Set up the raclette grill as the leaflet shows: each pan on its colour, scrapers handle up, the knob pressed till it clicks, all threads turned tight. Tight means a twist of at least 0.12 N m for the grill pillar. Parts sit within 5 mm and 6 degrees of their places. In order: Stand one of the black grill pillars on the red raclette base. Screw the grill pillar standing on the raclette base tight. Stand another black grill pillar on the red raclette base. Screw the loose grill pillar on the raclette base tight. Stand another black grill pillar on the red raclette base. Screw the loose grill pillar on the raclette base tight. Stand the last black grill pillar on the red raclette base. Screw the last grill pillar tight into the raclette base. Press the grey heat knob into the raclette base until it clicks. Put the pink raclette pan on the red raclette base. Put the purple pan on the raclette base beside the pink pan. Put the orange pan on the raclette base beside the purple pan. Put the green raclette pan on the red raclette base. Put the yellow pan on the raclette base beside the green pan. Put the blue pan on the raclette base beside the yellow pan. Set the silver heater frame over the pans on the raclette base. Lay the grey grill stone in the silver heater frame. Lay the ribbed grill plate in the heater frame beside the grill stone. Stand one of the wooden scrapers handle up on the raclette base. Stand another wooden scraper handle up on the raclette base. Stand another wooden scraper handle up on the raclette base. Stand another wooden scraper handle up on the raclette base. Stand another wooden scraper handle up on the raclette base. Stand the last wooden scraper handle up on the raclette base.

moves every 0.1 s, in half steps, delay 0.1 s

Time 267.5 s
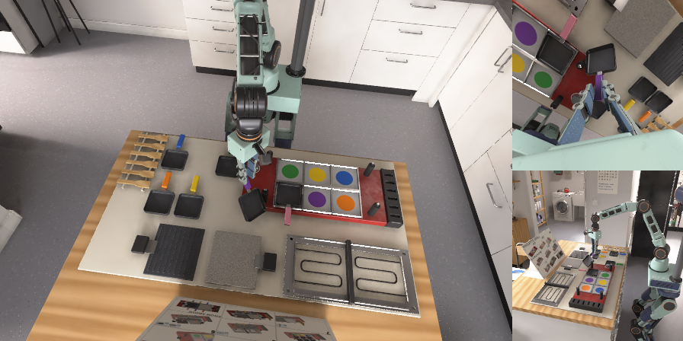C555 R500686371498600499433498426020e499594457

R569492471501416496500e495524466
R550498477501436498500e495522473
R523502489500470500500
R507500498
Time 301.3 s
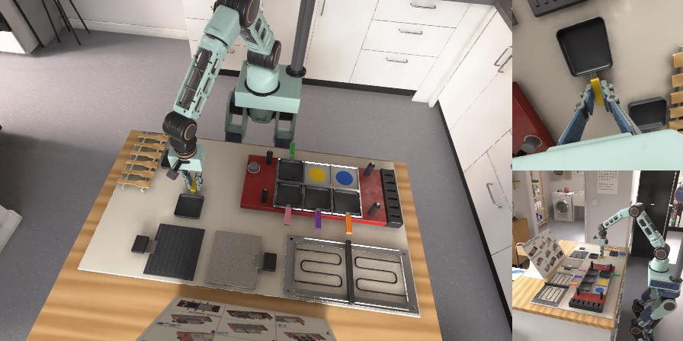C555 R453721384500600500401500513016e492602447

R500456500
R504440501
R518430504
R537426511
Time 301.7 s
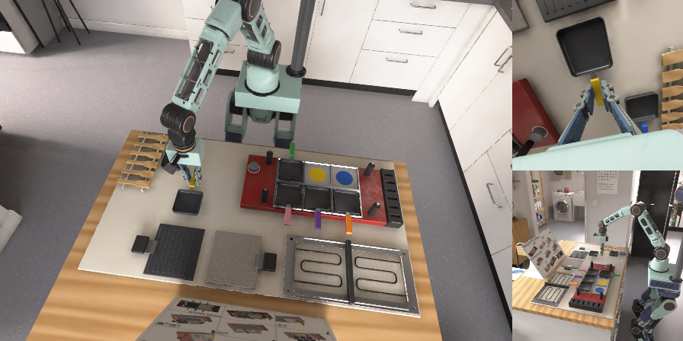C555 R454712385500600500401500513016e493599451

R560428517
R579434521
R599442526
R608450529
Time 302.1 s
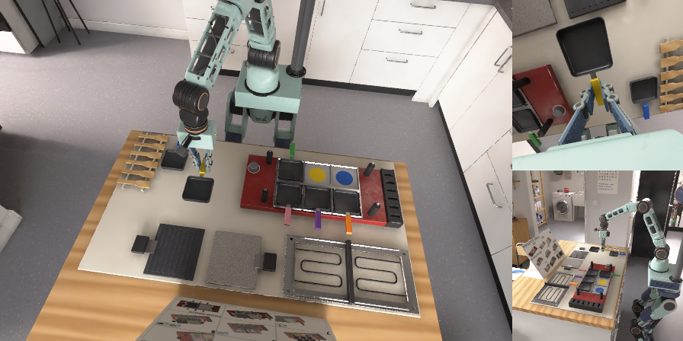C555 R466696388499600499401499513016e501591461

R612458530
R615466529
R616476532
R618486532
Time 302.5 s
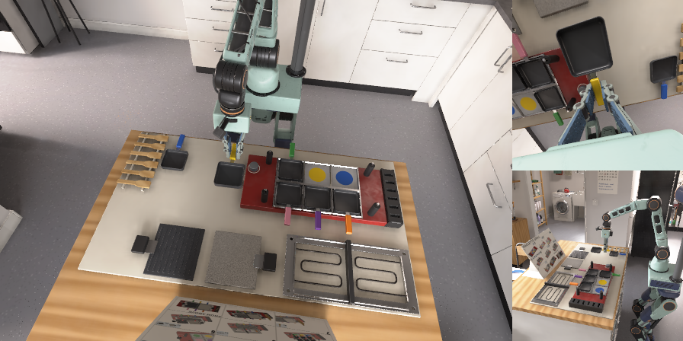C555 R491687394499600499401499513016e510585475

R620496531
R619506531
R619516531
R616526532
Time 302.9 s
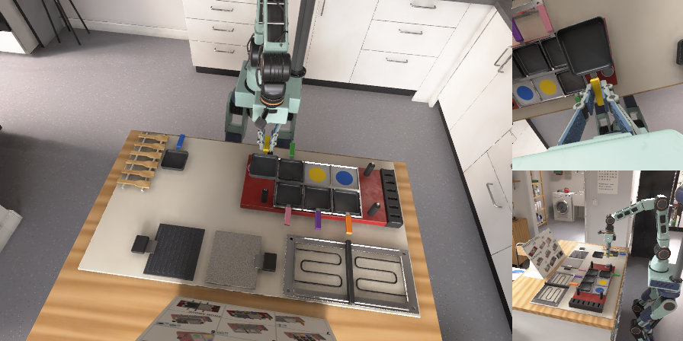C555 R517685401499600499401499513016e515583483

R614534531
R608542529
R605550528501502498500
R599554526
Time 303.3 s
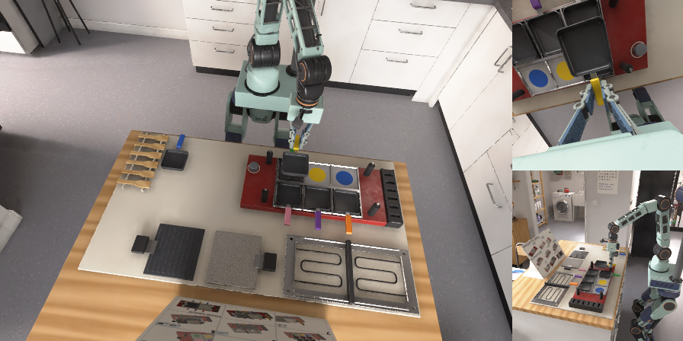C555 R542693408499600499401499513016e518583483

R584550521
R562542515
R538528511
R519516507
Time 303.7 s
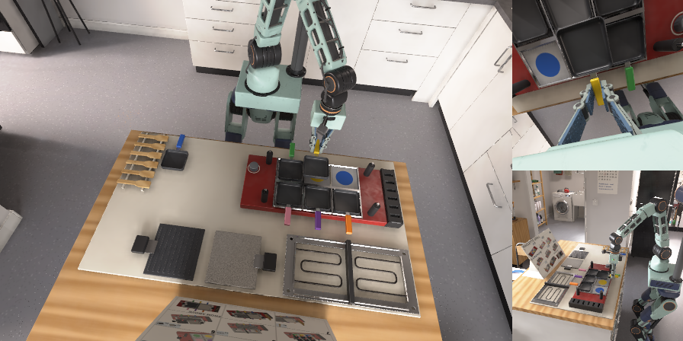C555 R560704413499600500401499514016e524585476

hold
hold
hold
hold
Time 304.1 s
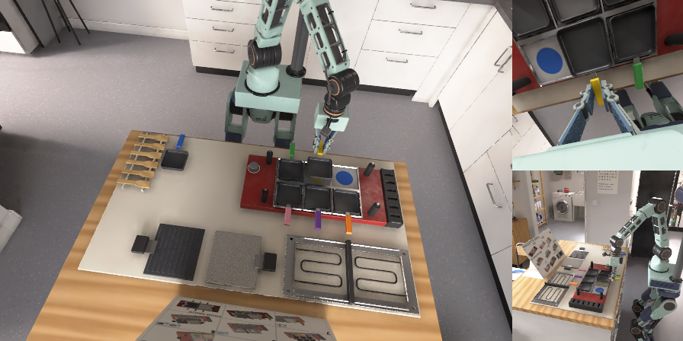C555 R563706413500600500401500514016e525586475

hold
R501506498
R501514498
R500520500
R500522500498500499500
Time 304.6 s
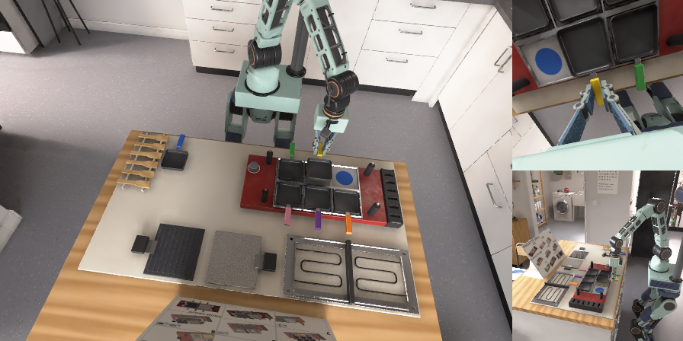C555 R563708413500600500401500514016e525586474

R500520500
R500518500
R500512500
R500508500499500502517
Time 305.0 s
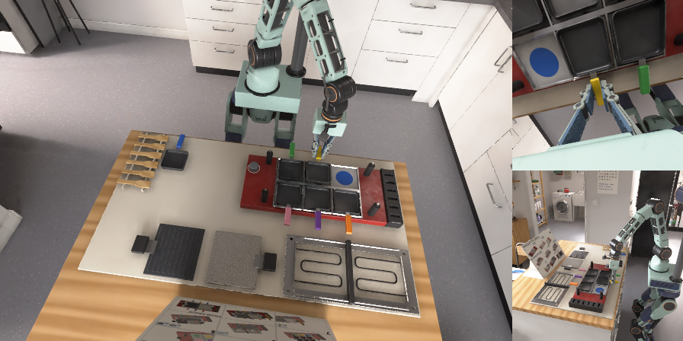C555 R563712413500600499401500514016e526587472

hold
hold
hold
hold
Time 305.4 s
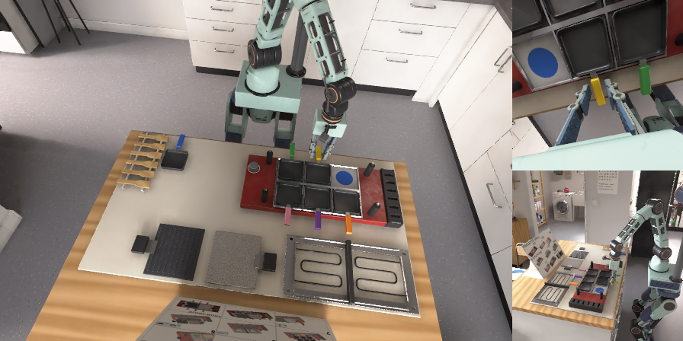C555 R563713413499600499401499514033e526587471

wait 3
R500492500
R498482499
R489470502
R473462503
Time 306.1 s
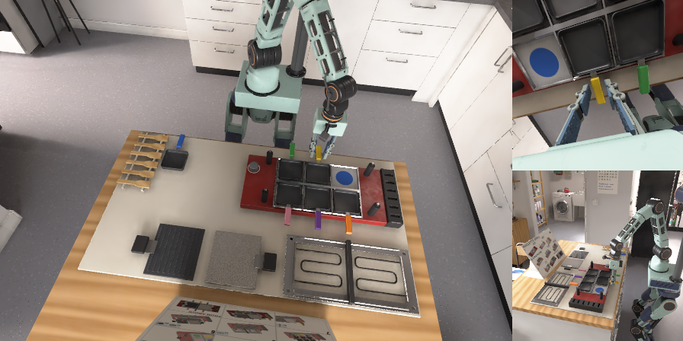C555 R563711413499600499401499514034e526587472

R447460507
R425464510500498500506
R402472513
R384478517502500501500
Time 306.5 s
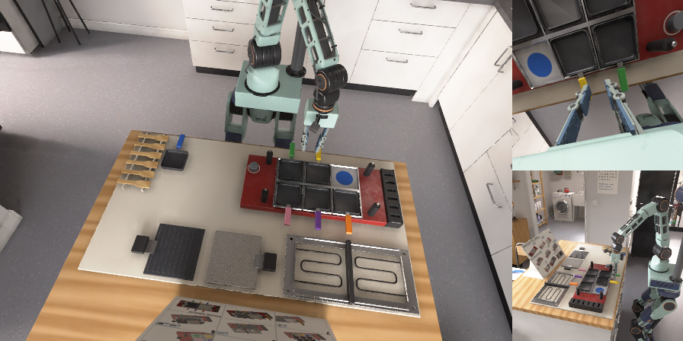C555 R552703415500600499401500513035e521584481

R377484519
R378488517
R380492516
R378496517
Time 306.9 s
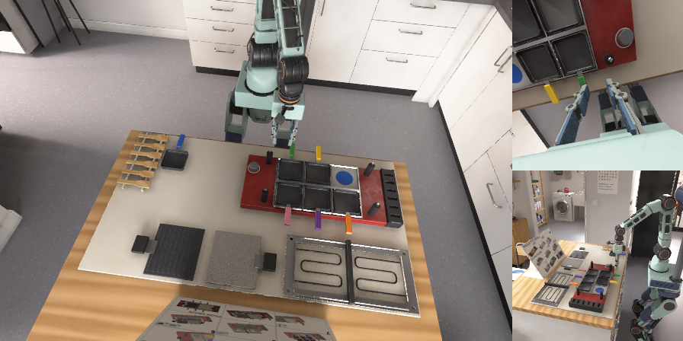C555 R526699418500600499401500513039e515582493

R375500518
R375502518
R376506516
R376510514
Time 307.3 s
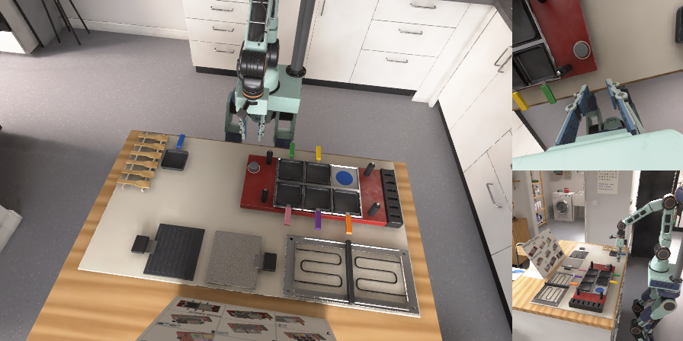C555 R499698423501600499401501513040e513581496

R376514516
R376516516
R376520516
R378524515
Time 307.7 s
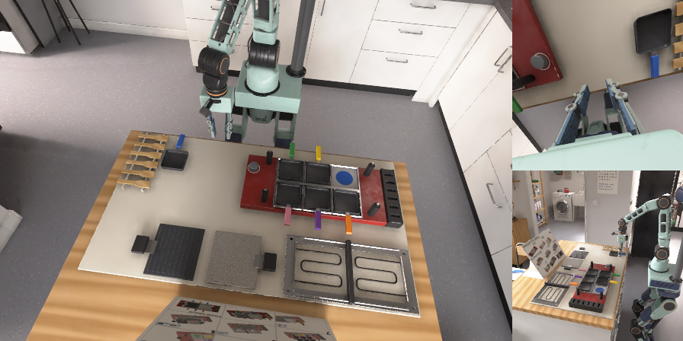C555 R472701426501600499401501513039e509582489

R380526516
R387528514
R405528511
R427526509
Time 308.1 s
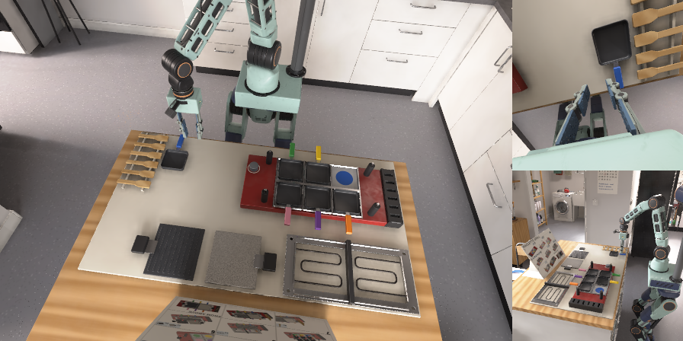C555 R446706430501600500401501513040e500586477

R454518503
R478512501
R493506502
hold
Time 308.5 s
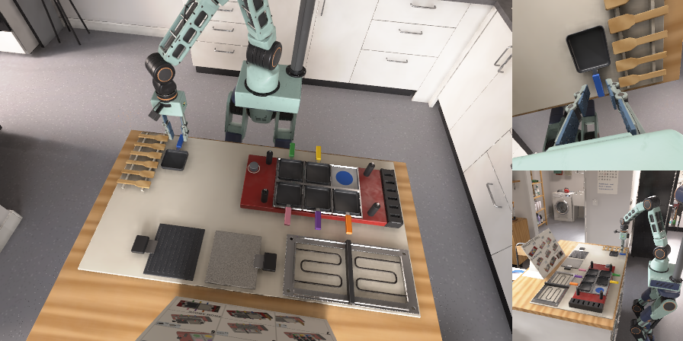C555 R435711432500600500401500513040e494589472

hold
R501500498
hold
hold
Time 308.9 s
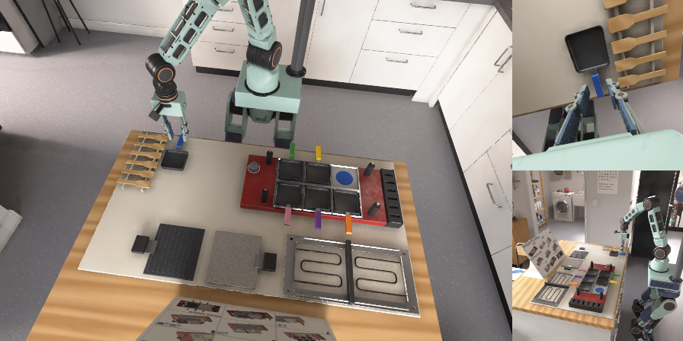C555 R435711432499600500401499513039e494589472

hold
R500506500
R501514503501500498500
R501524503
R501530503
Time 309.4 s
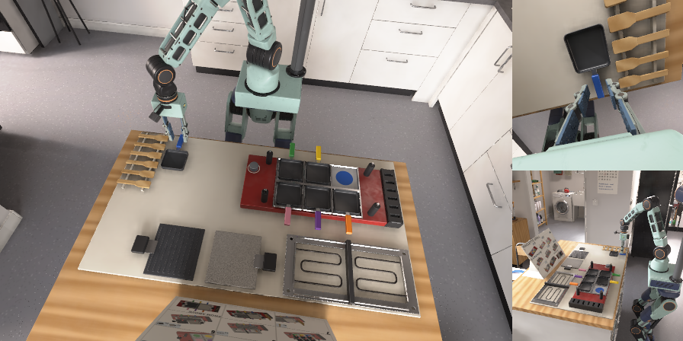C555 R435713432500600500401500513040e493589471

R501530503500498500500
R500526500
R500520500
R500512500
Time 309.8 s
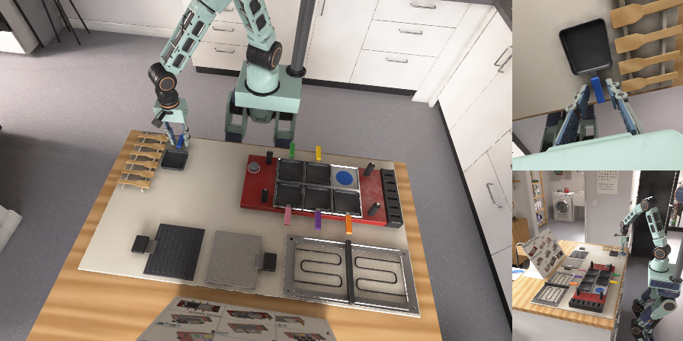C555 R435719432500600500401500512039e491591468

R499506502
hold
R500500500
R500500500500500500469
